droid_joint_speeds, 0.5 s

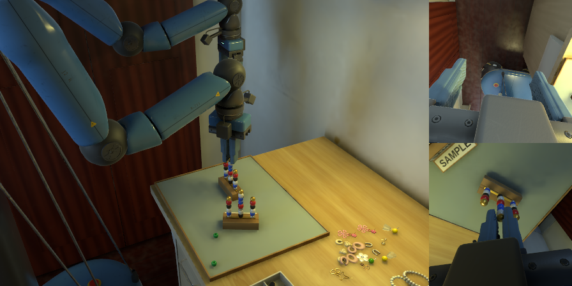R joints -11 12 98 0 -109 149, 495 -137 118, 0 0 -100, -67 74 0, 11. L joints -1 38 70 0 -108 1, 645 204 196, 0 0 -100, 0 -100 0, 94. Torso joints 704. Base. Camera 141 -957 695, 30 80 -51, 93 -37 -3

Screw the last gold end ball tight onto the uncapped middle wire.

[0.00, 0.00, -0.01, 0.00, 0.00, 0.00, 0.82, 0.00, 0.00, 0.00, 0.00, 0.00, 0.00, 0.00, 0.000, 0.000, 0.000, 0.000]
